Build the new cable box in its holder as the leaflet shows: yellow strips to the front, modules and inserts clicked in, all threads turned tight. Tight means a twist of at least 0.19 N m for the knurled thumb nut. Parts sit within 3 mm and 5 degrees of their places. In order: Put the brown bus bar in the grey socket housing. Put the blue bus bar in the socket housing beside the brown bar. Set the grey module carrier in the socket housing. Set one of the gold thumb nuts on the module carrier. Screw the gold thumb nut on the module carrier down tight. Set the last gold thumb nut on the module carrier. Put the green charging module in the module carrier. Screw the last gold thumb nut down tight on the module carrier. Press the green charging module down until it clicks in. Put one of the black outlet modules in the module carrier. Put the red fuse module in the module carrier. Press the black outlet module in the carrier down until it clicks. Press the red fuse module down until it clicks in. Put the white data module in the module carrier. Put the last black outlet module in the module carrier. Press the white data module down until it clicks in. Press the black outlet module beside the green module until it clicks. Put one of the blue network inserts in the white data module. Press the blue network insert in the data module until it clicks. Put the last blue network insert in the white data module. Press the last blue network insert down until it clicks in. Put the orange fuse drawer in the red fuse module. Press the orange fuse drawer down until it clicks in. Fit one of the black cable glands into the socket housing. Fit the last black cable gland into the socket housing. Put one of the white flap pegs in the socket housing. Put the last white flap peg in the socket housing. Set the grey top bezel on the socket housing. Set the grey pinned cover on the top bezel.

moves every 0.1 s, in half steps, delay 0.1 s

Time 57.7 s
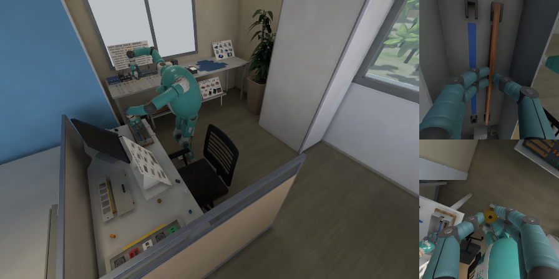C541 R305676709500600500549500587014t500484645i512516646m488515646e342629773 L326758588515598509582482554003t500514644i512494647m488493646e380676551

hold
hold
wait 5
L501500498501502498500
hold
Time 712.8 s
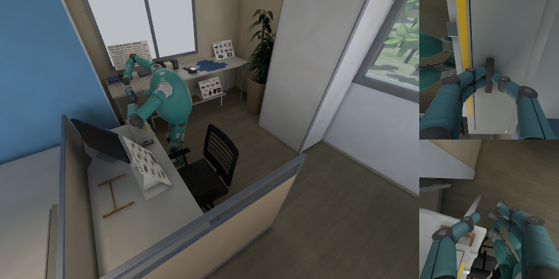C541 R290729672500600500558500582031t500475645i512524647m488523647e299636738 L331742584499600500415499447007t500512645i512488646m488488646e362681516

L500502500
L500502500
hold
hold
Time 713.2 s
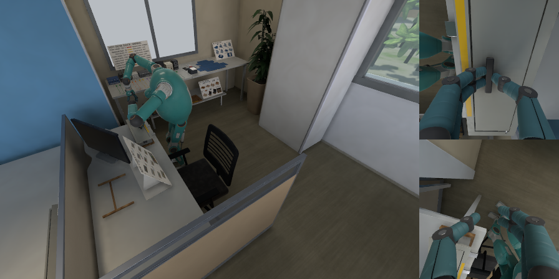C541 R290729673500600500558500582031t500475645i512524647m488523647e299636738 L331743584499600500415499447007t500512645i512488646m488488646e362682516

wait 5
L500502500t500487494i500511495m500511495
Lt500501500i500501500m500501500
Lt500501500i500499500m500499500
Lt500502500i500497500m500497500
Lt500503500i500496500m500496500
Lt500506500i500493500m500493500
Lt500507500i500493501m500493501
Lt500506500i500493501m500493501
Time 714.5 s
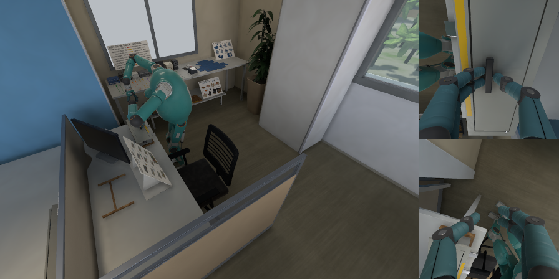C541 R290729673500600500558500582031t500475645i512524647m488523647e299636738 L331743584499600500415499447015t500517645i512485646m488485646e362682516

Lt500503500i500494501m500494501
Lt500500501
Lt500499500i500496501m500495501
Lm500496501
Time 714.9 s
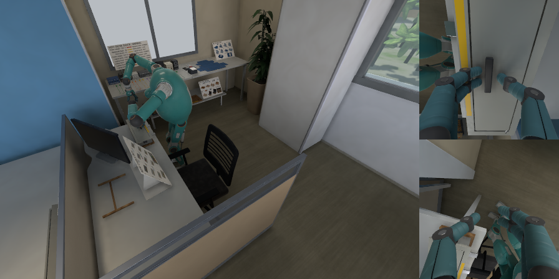C541 R290729673500600500558500582031t500475645i512524647m488523647e299636738 L331743584499600500415499447026t500522646i512479646m488479646e362682516

Li500497501m500497501
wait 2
Lm500498501
L502496501
L502482501
L500460500i500501500m500501500
L500438500i500503500m500502500
